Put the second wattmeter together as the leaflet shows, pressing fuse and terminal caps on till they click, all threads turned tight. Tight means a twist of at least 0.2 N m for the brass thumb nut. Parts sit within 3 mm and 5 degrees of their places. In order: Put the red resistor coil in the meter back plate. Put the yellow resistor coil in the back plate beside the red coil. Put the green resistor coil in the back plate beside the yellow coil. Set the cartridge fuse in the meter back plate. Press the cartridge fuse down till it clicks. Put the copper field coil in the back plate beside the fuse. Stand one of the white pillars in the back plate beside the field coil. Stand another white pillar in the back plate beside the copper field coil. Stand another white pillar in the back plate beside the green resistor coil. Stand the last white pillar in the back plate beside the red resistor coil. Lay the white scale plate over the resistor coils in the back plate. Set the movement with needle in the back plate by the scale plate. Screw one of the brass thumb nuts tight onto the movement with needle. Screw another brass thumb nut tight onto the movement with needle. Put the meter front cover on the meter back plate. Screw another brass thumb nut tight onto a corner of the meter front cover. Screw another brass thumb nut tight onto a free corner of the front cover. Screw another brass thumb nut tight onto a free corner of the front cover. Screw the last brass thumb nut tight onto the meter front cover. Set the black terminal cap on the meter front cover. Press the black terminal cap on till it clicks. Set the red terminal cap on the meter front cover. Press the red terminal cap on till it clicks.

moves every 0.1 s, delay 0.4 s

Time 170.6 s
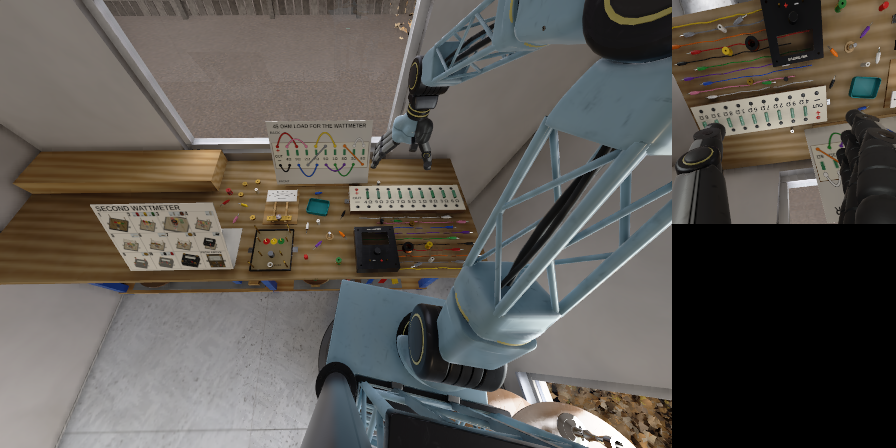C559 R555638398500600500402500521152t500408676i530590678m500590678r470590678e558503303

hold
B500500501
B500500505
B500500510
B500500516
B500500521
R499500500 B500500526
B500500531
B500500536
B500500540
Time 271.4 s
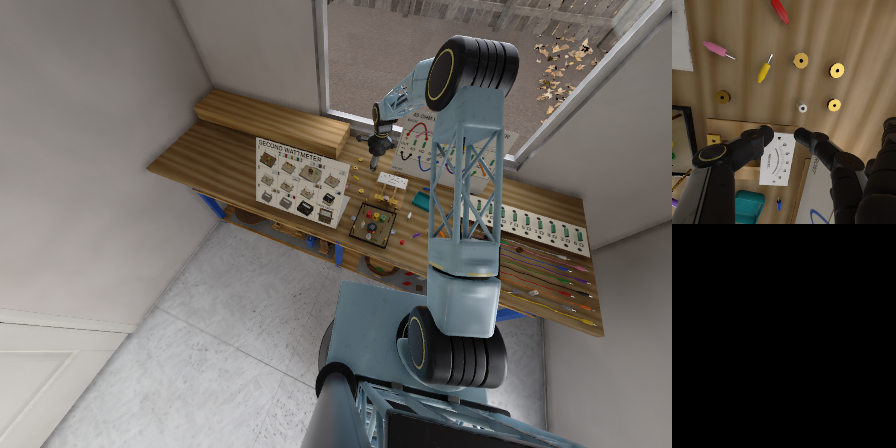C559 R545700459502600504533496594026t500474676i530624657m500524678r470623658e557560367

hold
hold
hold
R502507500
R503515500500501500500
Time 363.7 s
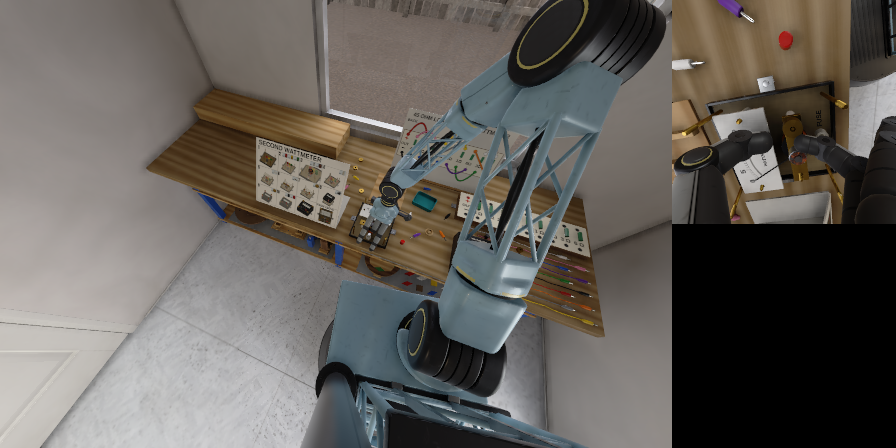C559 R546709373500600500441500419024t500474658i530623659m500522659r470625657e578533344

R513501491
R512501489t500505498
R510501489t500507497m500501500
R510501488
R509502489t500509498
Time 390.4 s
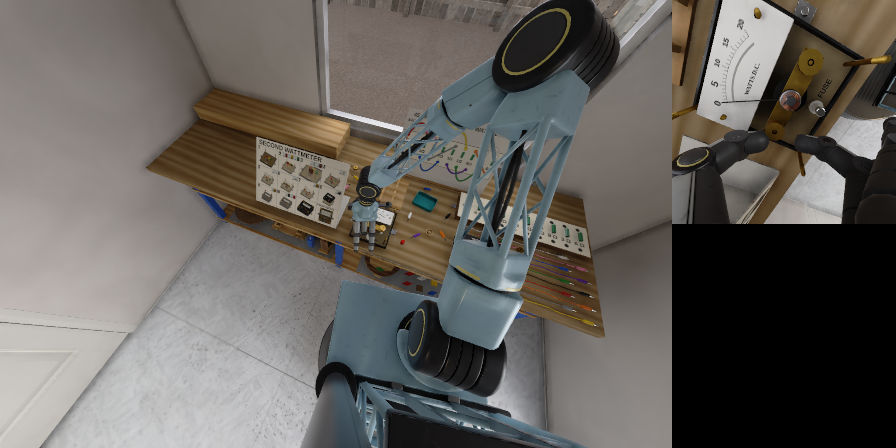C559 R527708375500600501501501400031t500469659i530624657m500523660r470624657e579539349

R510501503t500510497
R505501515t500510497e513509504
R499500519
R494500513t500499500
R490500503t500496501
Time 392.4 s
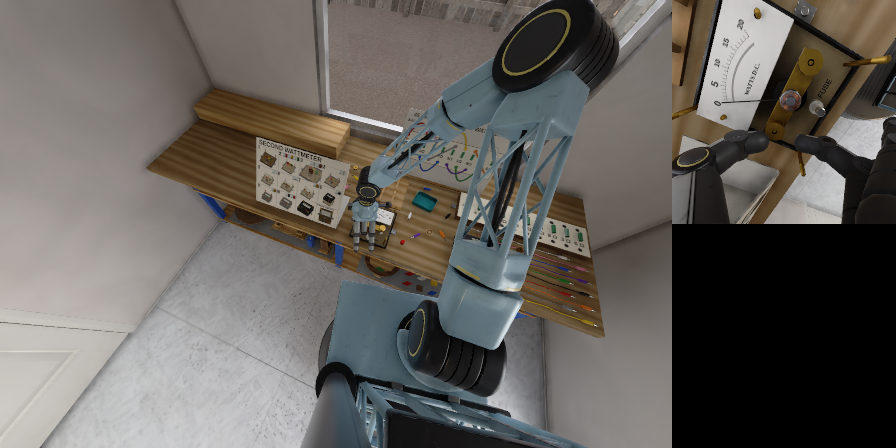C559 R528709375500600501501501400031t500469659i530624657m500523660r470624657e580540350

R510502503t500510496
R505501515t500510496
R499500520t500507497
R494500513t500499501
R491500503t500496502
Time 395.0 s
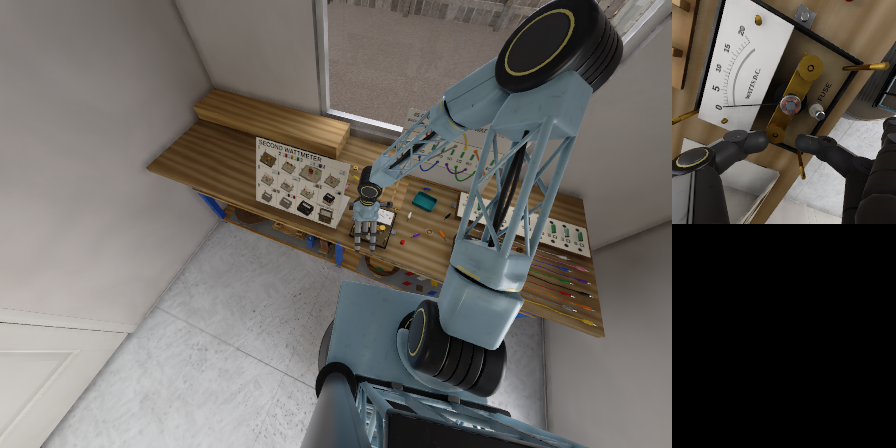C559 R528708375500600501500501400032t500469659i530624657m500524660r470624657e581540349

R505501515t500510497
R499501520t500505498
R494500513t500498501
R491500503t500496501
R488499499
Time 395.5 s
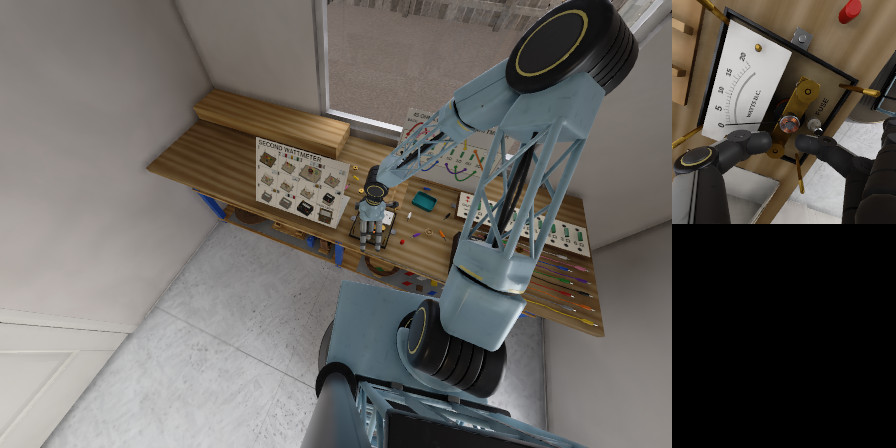C559 R533709378500600500500500400024t500476657i530624657m500524660r470624657e585540349

R486500500
R485500501
R487500502m500496499
R489500502
R491500495m500494498
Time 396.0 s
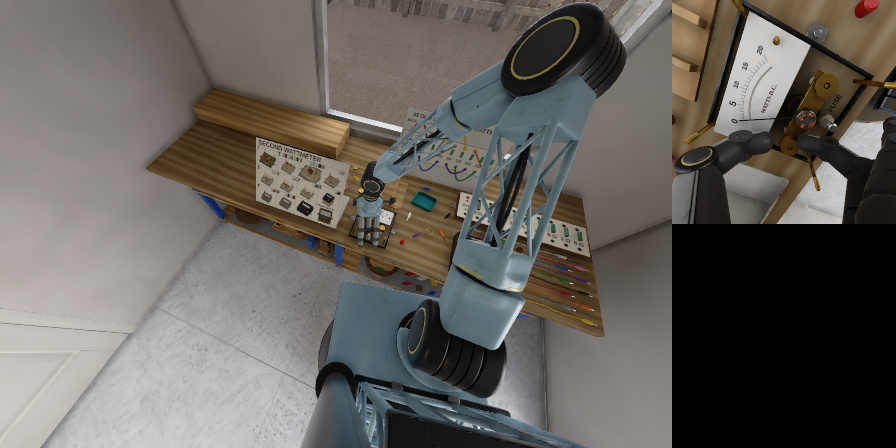C559 R529709380500600500500500400030t500474658i530624657m500527661r470624657e583542351

R496500483
R502500479m500499500
R506500487
R510500496t500501500m500502501
R514501499t500503499
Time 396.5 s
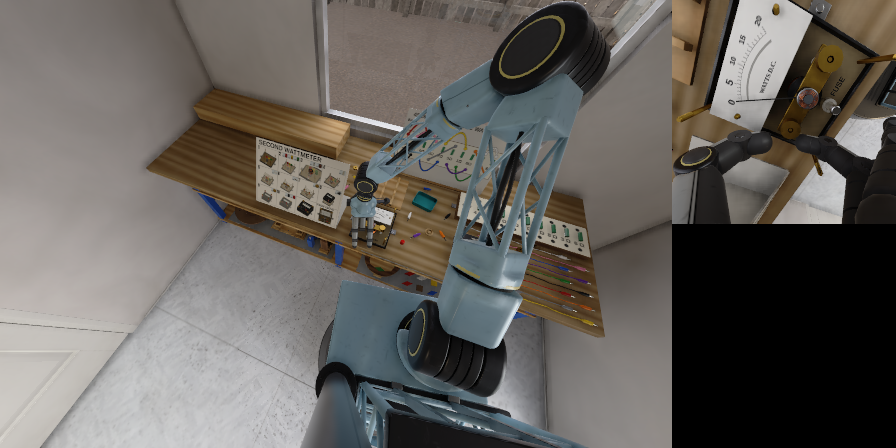C560 R525709378500600500500500400026t500474657i530624657m500523659r470624657e579541351

R517501499t500504499
R518502497t500506498
R516501496t500508498
R514502496t500509498
R509502504t500510497e512505500
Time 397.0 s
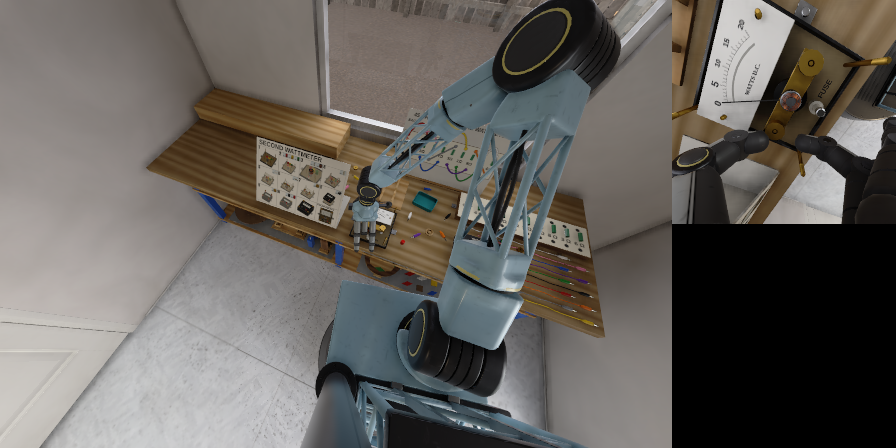C559 R528708375500600501501501400032t500469659i530624657m500524660r470624657e580539349

R505501515
R500500519
R494500513t500499500
R490500503t500497501
R489500499t500496501
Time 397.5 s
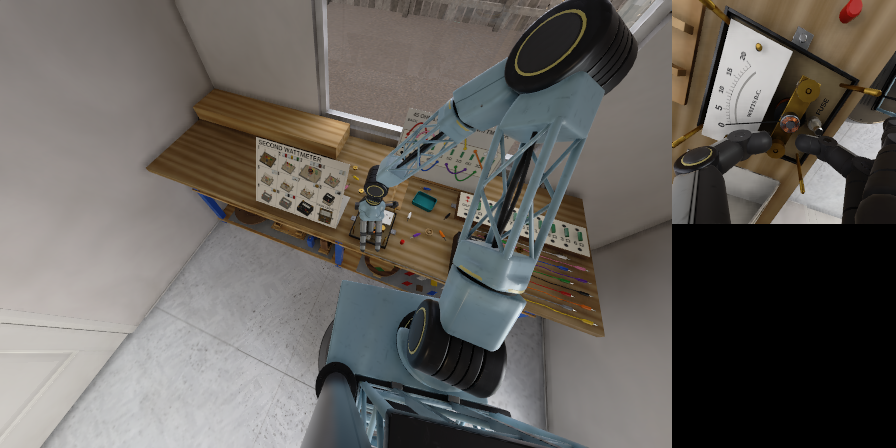C559 R533709378500600500500500400024t500476657i530624657m500524660r470624657e585541349

R488500500m500498499
R488500502m500496499
R488500502
R489500501m500494498
R491500501m500493498
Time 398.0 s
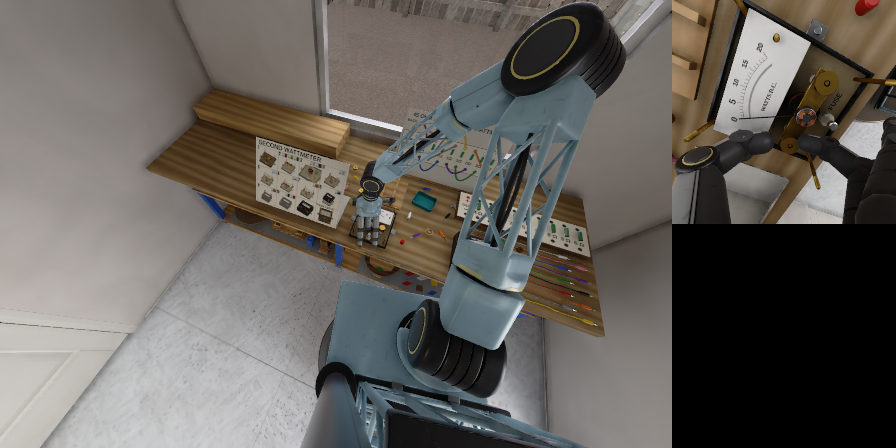C559 R529709380500600500500500400030t500475658i530624657m500528661r470624657e583542351

hold
hold
R501500499
hold
R500500494t500499500m500501499
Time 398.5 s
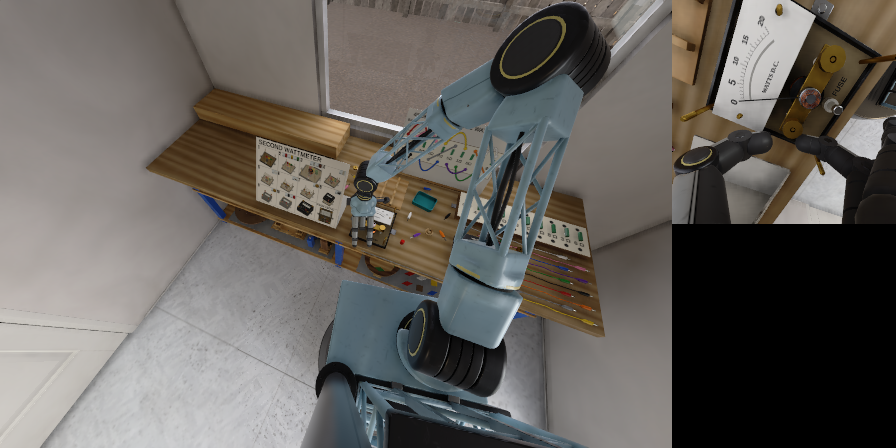C559 R525709381500600500500500400025t500474658i530624657m500522660r470624657e580542352

R501500485m500501500
R505500485m500503500
R512500497m500503501
R514501505500495500500
R510502504500486500500
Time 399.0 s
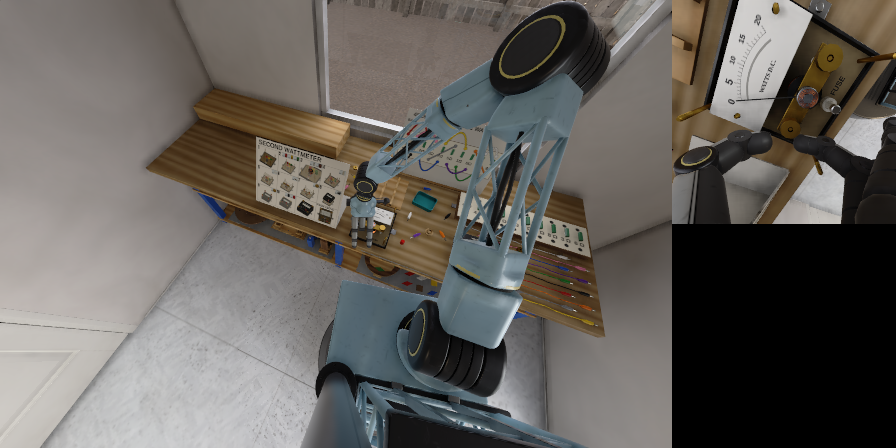C559 R525709378500600500500500400026t500473658i530624657m500522659r470624657e579541351

R503501501500478500500t500501500m500497501
R500500500500476500500m500495500
R500500500500481500500t500501500m500495500
Rm500495500
Rm500495500
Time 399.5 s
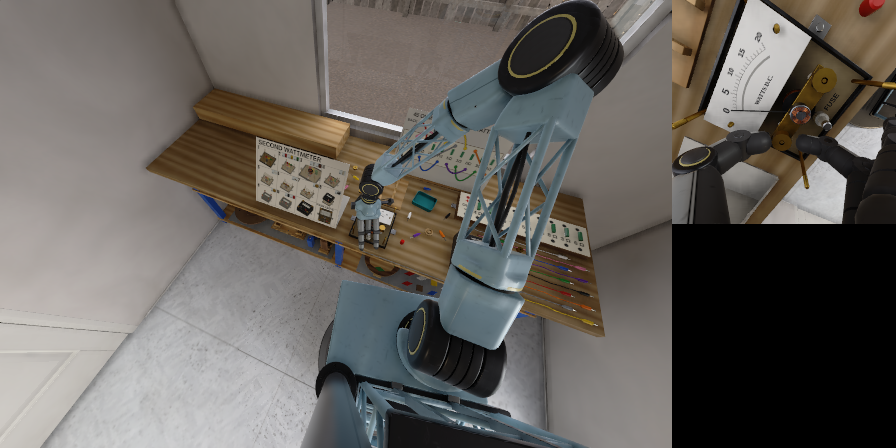C559 R529709378500600500522500402027t500473658i530624657m500524660r470624657e584542350

R500500500m500495500
R500500500500501500500t500503499m500495498
Rt500511495i500495504m500485491r500495505
Rt500517491i500493506m500475483r500493506
Rt500518490i500492506m500473481r500493506
Rt500519490i500492506m500471481r500492506
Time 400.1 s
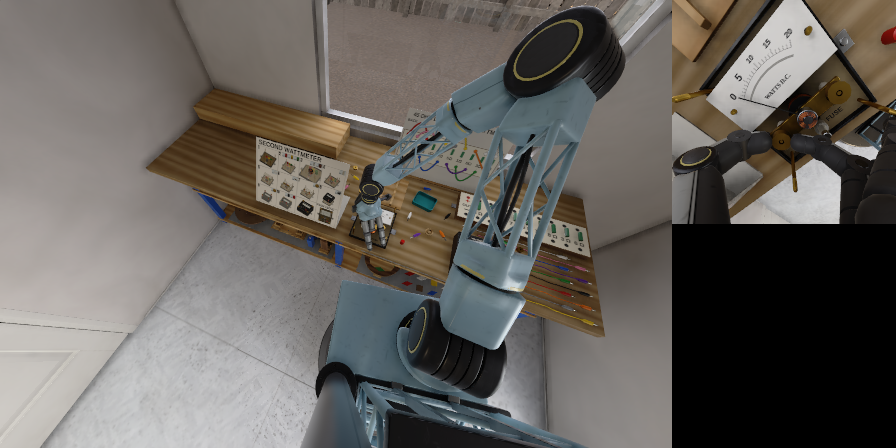C559 R529709378500600500534500406021t500473658i530624657m500517661r470624657e586543351

R500500500500506500500i500492506r500492506
R500500500500517500500i500492505r500492506
R500500500500525500500i500492505r500492505e492496500
R500500500500528500500i500492505r500492505
R500501500500528500500i500492505r500493504
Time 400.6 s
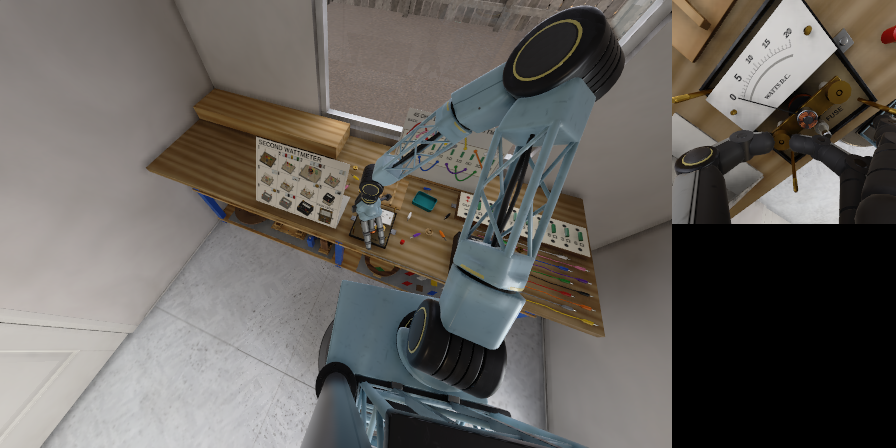C559 R529709378500600500533500406017t500476657i530615665m500517660r470616664e585543351

R500501500500528500500i500492505r500493504
R500500500500528500500i500492504r500494503
R500501500500528500500
R500501500500522500500t500518490m500470480r500496502
R500501500500512500500i500498501r500496502
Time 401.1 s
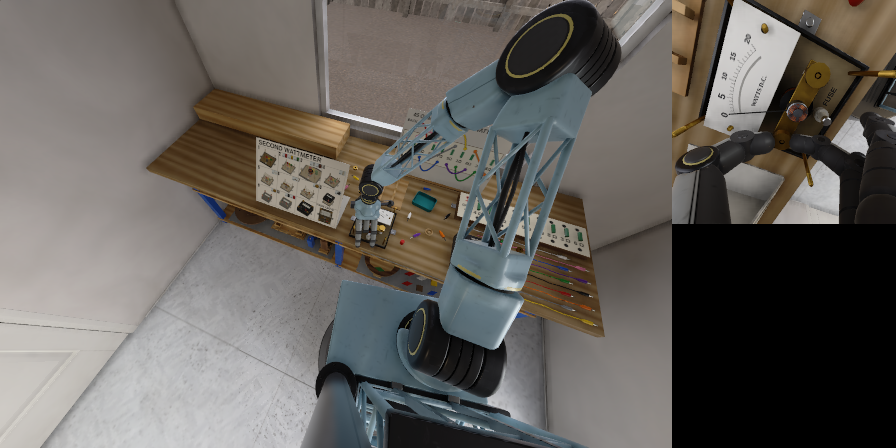C559 R529709378500600501490500401017t500477657i530603673m500517660r470604672e579540350

hold
hold
R500500500500500500500
hold
hold
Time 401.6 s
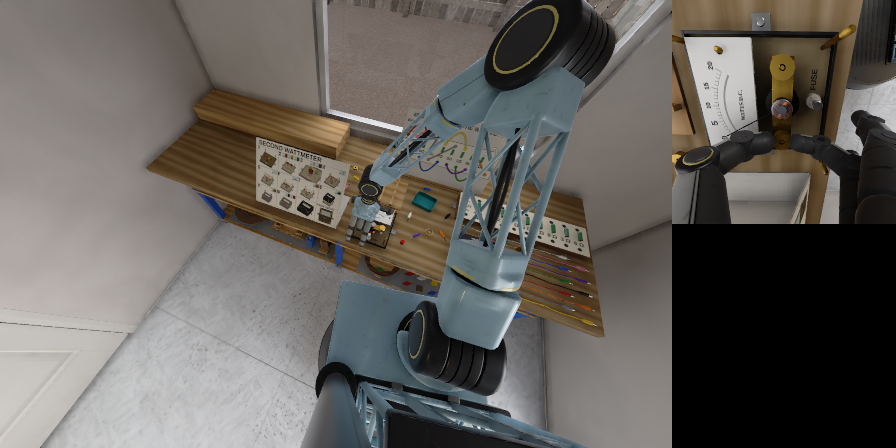C559 R529709378500600501457501410017t500477657i530595676m500517660r470596676e574538350

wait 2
Rt500513494m500478487r500499500
R500499500t500504498m500493497
Rt500499500m500500501r500501500
R500498500m500501500r500501500
Rt500499500
R500497500t500499500m500501499
R500491500t500496500m500503499
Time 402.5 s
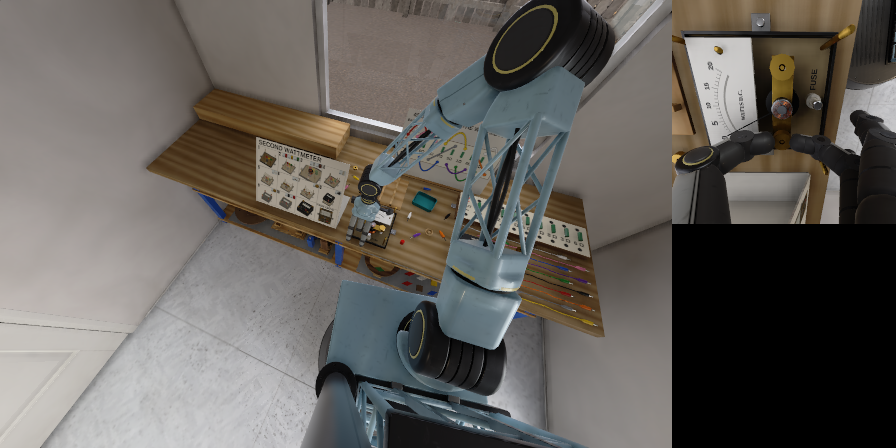C559 R529709378500600501457501410019t500476657i530595676m500518661r470595676e575538350

R500482500t500494500i500511494m500508499r500510494
R500473500t500496500i500517491r500516490
R500469500t500499500i500520488m500505500r500516490
R500478500i500516489r500516489
Ri500512491r500512491
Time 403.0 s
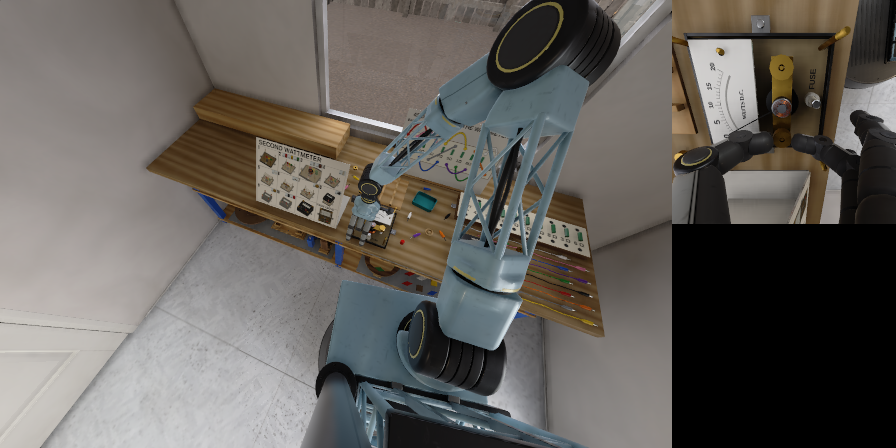C559 R529706378500600501457501410023t500474657i530595676m500520660r470596676e576535347

Ri500509493r500510493
Ri500506495r500506495
R503500499t500498501m500502500r500504497
R517501493t500496501m500504500
R532502486
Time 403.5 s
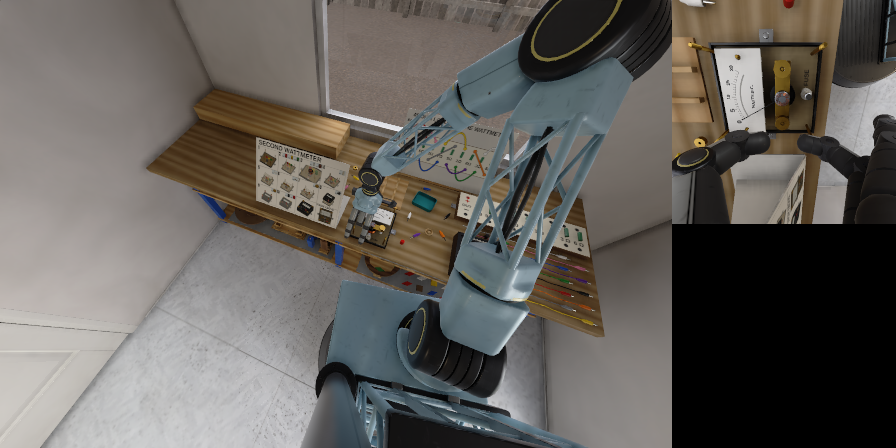C559 R528696378500600501457501410032t500471657i530621661m500526660r470619661e579530341

R544502481500499500500t500497500
R549501480
R550502479500499500500
R551503478
R551503478
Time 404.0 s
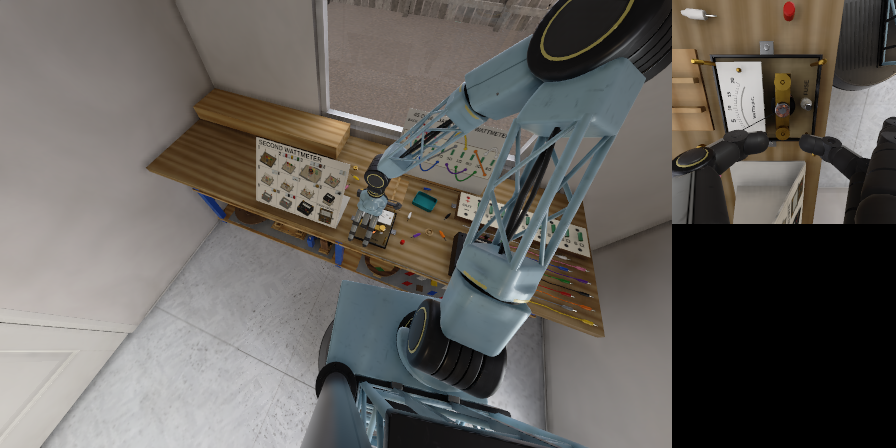C559 R537697374500600501457501410038t500468658i530624657m500530660r470625657e584528336

R551502478499499500500
R550502478e530497476
R550502478e528498476
R550503479500499499500e526498476
R551502479
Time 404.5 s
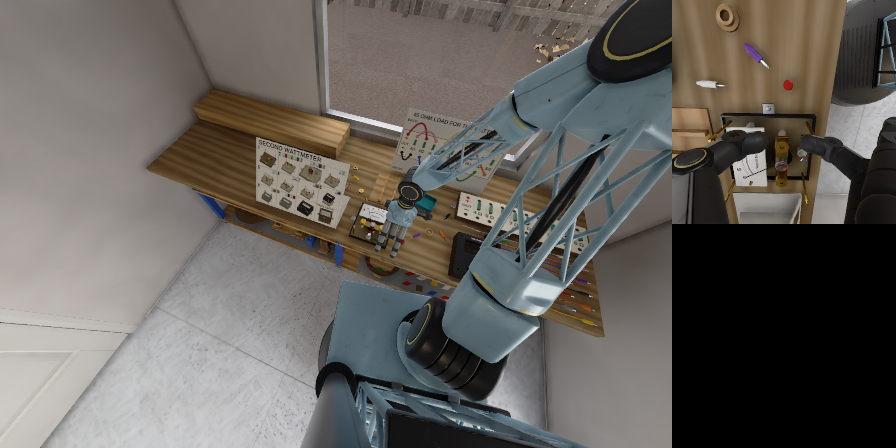C559 R563698362500600501458501409039t500468658i530624657m500530660r470625657e597524325

R551503478
R550502478
R550502479
R551502479500499500500
R551503478
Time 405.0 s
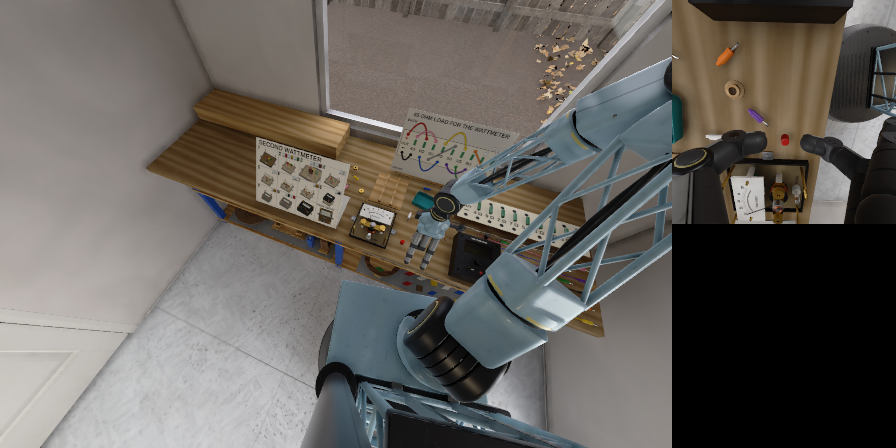C559 R589699351500600500460500408039t500468658i530624657m500530660r470625657e612524311

R550503478
R549502479500499499500
R546502480
R538501484
R527501489
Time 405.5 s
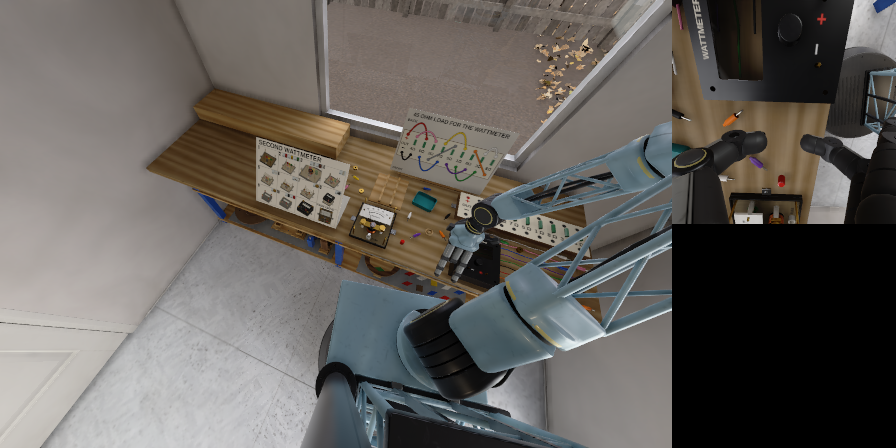C559 R618701338499600500461500408039t500468658i530624657m500530660r470625657e627526293

R517501494
R511501496
R509500496
R507500496
R505500498
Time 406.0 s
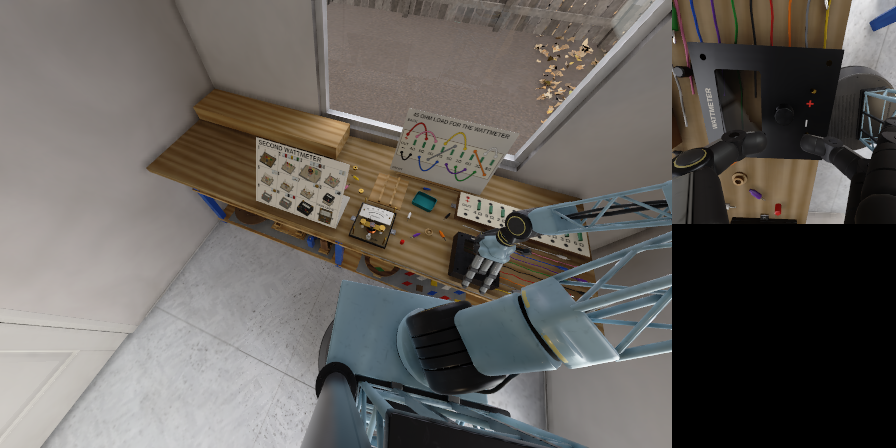C559 R634702331499600500462500408039t500468658i530624657m500530660r470625657e635529281

hold
hold
hold
hold
hold
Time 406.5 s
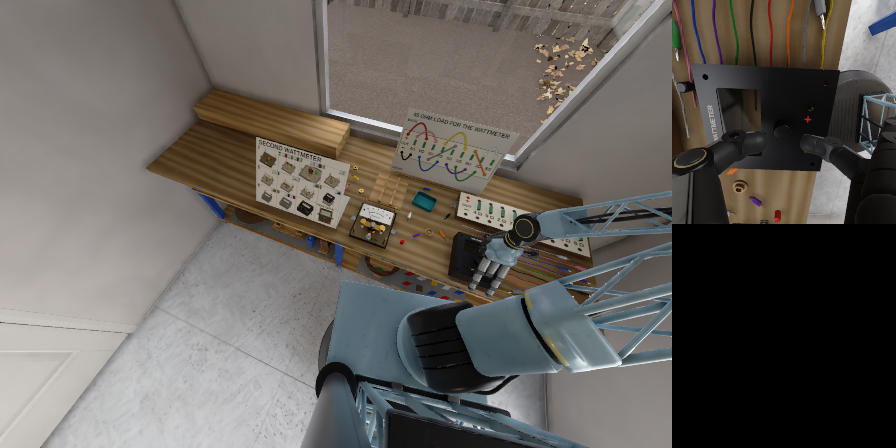C559 R638702329500600500462500408039t500468658i530624657m500530660r470625657e636529279

R500501499
R500503499
R499503499500499500500
R499503500
R500504500
R500505500
R500505500
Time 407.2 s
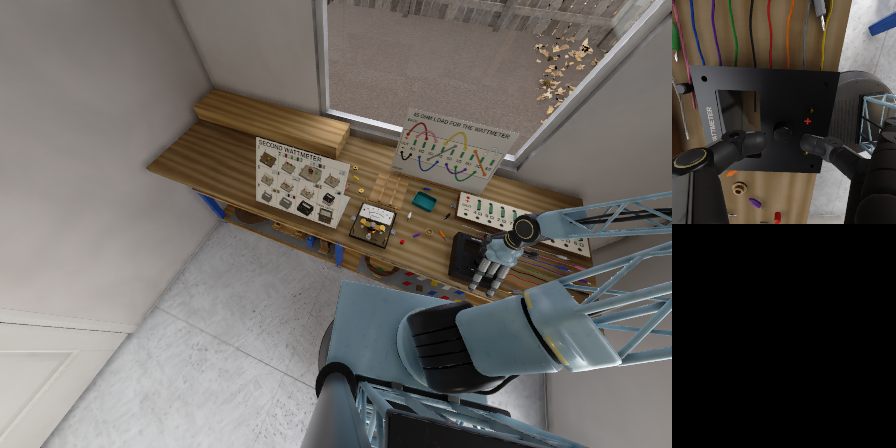C559 R638703329500600500462500407039t500468658i530624657m500530660r470625657e636529279

R499505500
R500505500
R500505500
R500505499
R500505500
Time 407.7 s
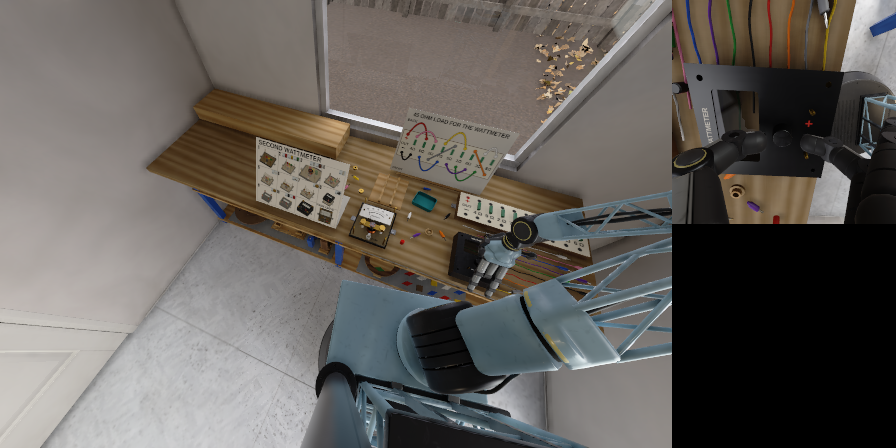C559 R638706329500600500463500407039t500468658i530624657m500530660r470625657e637531282

R500505500
R500505500
R500505500e503504503
R500499500t500505500m500497500
Rt500506500m500496501
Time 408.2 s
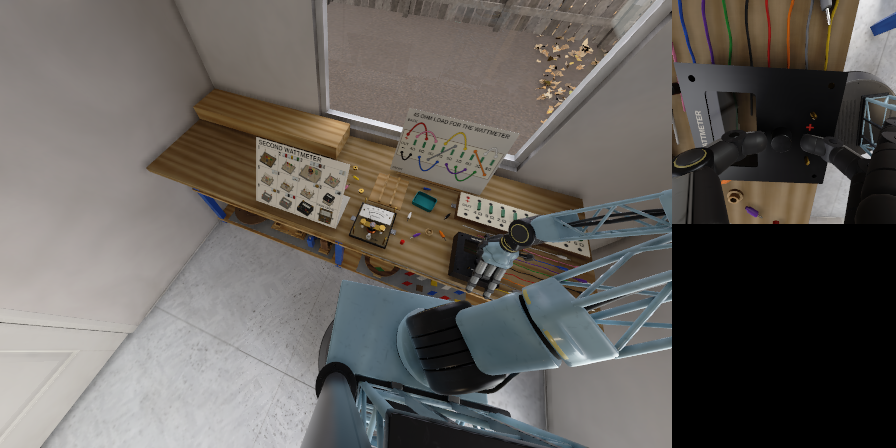C559 R638708329500600500463500407039t500468658i530624657m500530660r470625657e638533284

Rm500496501
Rt500504500m500496500
Rt500498500m500495500
R500500500m500495500
Rt500497500m500495500
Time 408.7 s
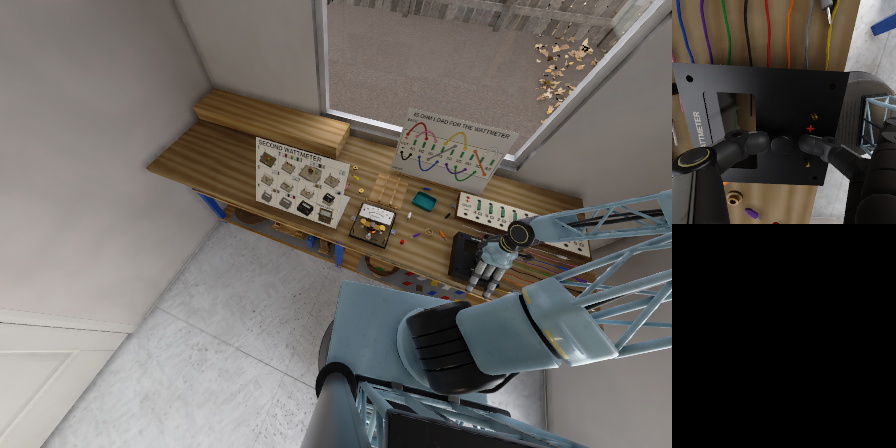C559 R638708329500600500463500407032t500472658i530624657m500527660r470625657e638533284

Rm500495500
Rm500495500
Rt500504499m500497498r500499500
Rt500509497i500497503m500491495r500496503
Rt500513495i500493506m500485491r500493506
